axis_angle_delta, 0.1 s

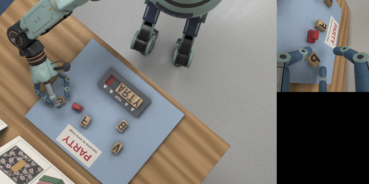R 500 -264 67, 61 53 -59, 79 -45 41, 54, tips 0 -35 147, 30 17 147, -30 18 146. Base. Camera 533 34 1386, -11 -4 -99, -33 95 0

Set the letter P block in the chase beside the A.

position: 0.7 0.2 -1.2; gripper: 4.5; thumb: 0.0 0.4 -0.1; index: -0.5 -0.3 0.0; middle: 0.5 -0.2 0.0
